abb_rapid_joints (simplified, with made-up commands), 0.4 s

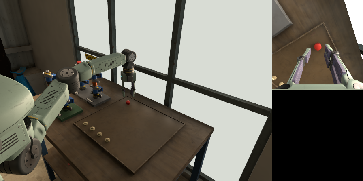R joints -17 107 97 48 74 96 -71, 890 -88 902, 0 1 -100, 64 -77 -1, 43. Torso joints 582. Base. Camera 0 -486 1443, 82 32 -47, 37 -93 2
MoveAbsJ [-16.8,106.6,96.7,48.1,73.5,96.5,-70.9], v10, fine, tool0;
g_MoveTo 42.8;
Set_torso [581.6];
Set_base [0.0,0.0,0.0];

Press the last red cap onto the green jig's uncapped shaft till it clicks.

MoveAbsJ [-17.1,106.4,96.7,48.8,73.7,95.8,-71.3], v10, fine, tool0;
Set_base [0.2,0.1,0.0];
